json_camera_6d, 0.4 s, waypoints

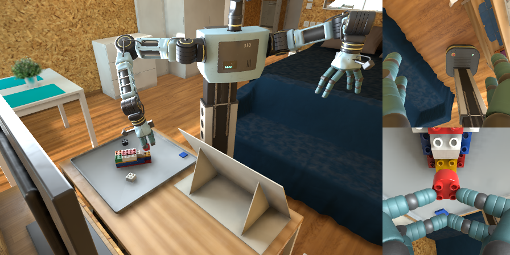R -186 84 1124, 28 78 55, -23 -51 83, 20, tips 19 -18 108, 19 18 109, -19 7 109, -19 -5 109. L 519 -132 854, 2 85 52, -97 14 -19, 112, tips 19 66 131, 19 -66 131, -19 -66 131, -19 66 131. Base. Camera 733, -2 -85 -52
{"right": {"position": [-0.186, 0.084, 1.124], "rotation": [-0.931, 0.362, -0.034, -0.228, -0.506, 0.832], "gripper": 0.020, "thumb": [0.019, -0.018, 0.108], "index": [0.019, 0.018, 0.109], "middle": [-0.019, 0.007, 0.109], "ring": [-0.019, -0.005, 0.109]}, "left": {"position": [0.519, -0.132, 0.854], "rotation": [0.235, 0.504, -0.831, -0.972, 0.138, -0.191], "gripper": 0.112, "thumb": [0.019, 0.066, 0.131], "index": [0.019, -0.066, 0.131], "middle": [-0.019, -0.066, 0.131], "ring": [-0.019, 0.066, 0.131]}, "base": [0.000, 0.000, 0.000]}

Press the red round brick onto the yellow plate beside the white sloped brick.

{"right": {"position": [-0.187, 0.094, 1.132], "rotation": [-0.929, 0.367, -0.041, -0.236, -0.504, 0.831], "gripper": 0.005, "thumb": [0.019, -0.014, 0.106], "index": [0.019, 0.012, 0.105], "middle": [-0.019, 0.001, 0.105], "ring": [-0.019, 0.001, 0.104]}, "left": {"position": [0.519, -0.132, 0.854], "rotation": [0.235, 0.503, -0.832, -0.972, 0.137, -0.191], "gripper": 0.112, "thumb": [0.019, 0.066, 0.131], "index": [0.019, -0.066, 0.131], "middle": [-0.019, -0.066, 0.131], "ring": [-0.019, 0.066, 0.131]}, "base": [0.000, 0.000, 0.000]}
